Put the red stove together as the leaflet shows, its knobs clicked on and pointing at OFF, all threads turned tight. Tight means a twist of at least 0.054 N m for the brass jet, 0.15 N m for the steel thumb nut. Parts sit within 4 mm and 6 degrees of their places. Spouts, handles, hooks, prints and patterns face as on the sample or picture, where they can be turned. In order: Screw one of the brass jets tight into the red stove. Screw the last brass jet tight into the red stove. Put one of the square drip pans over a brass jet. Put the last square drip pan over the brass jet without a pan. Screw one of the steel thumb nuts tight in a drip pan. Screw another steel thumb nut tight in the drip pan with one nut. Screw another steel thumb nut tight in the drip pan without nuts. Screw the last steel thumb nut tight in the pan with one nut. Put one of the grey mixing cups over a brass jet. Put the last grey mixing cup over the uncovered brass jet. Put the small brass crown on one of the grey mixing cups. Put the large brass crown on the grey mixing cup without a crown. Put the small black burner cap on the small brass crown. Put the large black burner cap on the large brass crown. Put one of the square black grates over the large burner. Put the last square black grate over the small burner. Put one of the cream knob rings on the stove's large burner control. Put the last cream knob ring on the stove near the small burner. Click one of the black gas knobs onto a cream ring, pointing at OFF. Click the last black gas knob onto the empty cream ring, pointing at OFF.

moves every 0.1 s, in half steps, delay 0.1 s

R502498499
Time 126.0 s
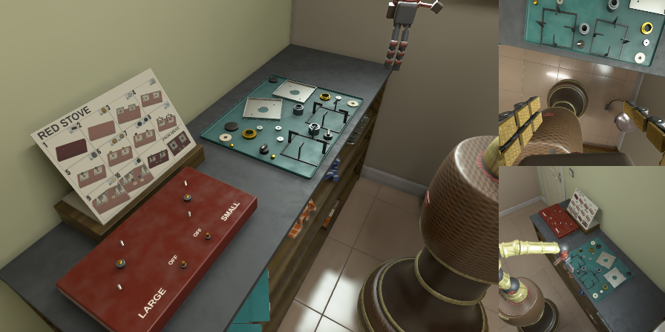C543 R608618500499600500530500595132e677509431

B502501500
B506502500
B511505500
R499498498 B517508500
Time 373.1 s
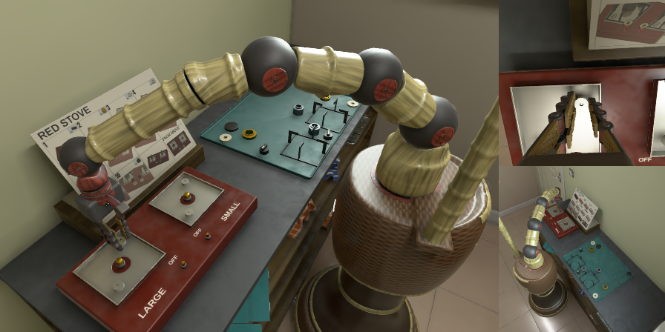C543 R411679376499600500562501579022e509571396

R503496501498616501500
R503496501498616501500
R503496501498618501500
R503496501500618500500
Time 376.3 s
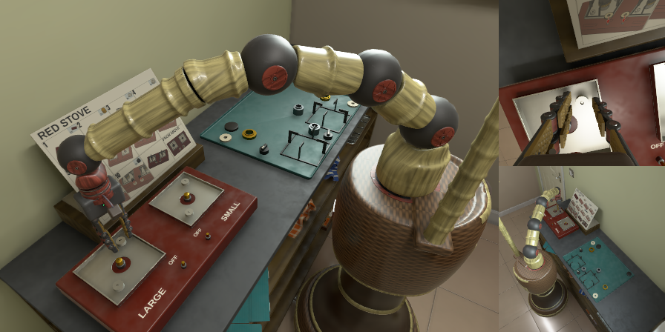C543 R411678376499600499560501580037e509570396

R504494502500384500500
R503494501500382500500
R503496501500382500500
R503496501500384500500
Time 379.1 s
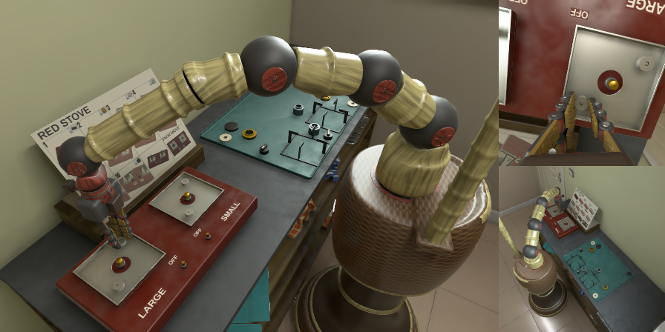C543 R411679376499600500461499408022e509571396

R505496501500616500500
R505496501500616500500
R505496501500616500500
R505496501500618500500
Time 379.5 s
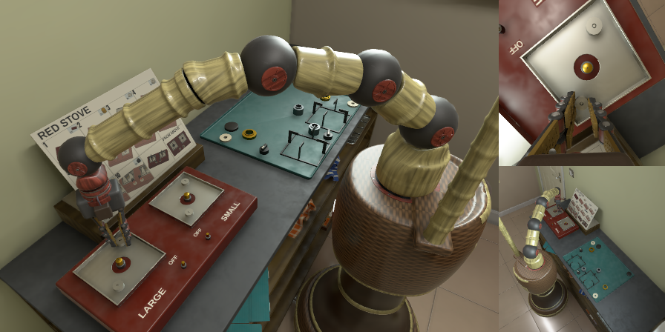C543 R411679376499600500405499468022e509571396

R505496501500618500500
R505496501500616500500
R505496501500616500500
R504496500500616500500
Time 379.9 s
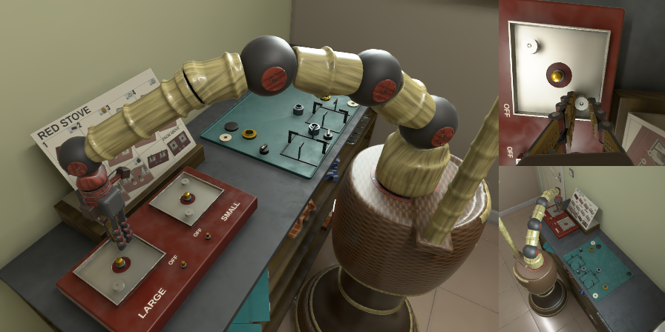C543 R411679376499600500414500551022e509571396

R504496500500616500500
R504496500500618500500
R504496500500618500500
R504496500500616500500
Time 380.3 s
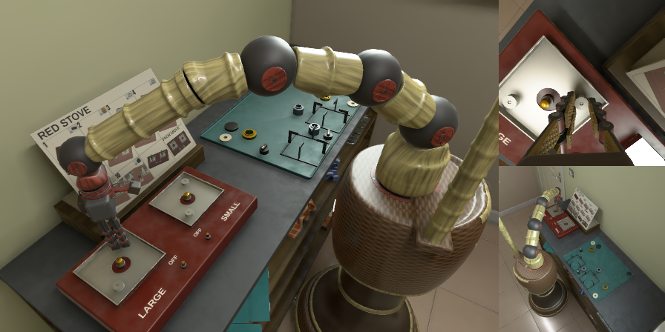C543 R411679376500600499482501598022e509571396

R503496501501616502500
R503496501501616502500
R503496501500616500500
R503496501500616500500
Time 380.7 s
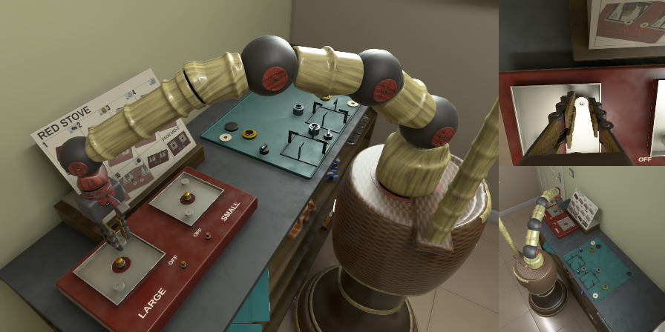C543 R411679376499600500561501579022e509571396

R503496501500618500500
R503496501500618500500
R503496501500616500500
R503496501500616500500
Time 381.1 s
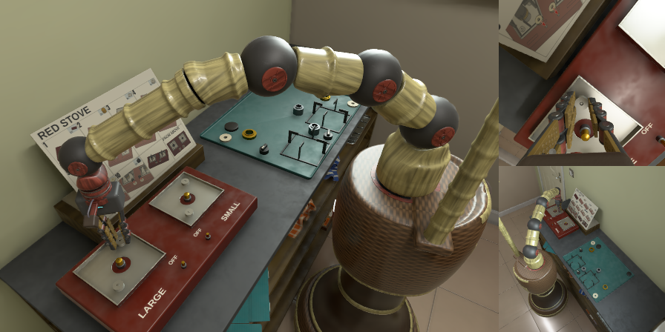C543 R411679376500600499600501506022e509571396

R504496502500616500500
R504496502500616500500
R504496502500618500500
R504496502500610500500
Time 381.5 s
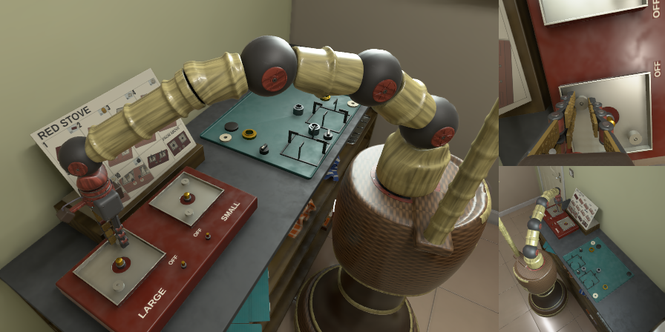C543 R411679376499600499571500429022e509571396

R504496502500570500500
hold
R504496502500504500500
hold
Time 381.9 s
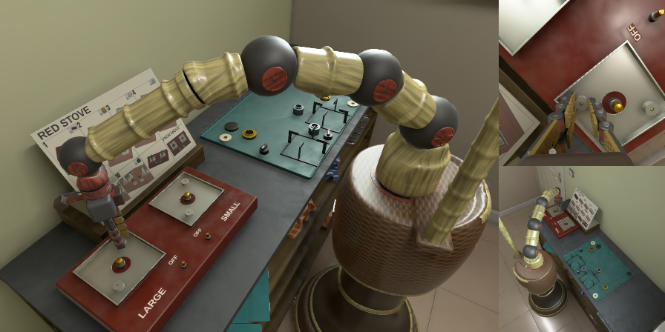C543 R411679376499600499536499407022e509571396

R504496502500500500510
hold
hold
hold
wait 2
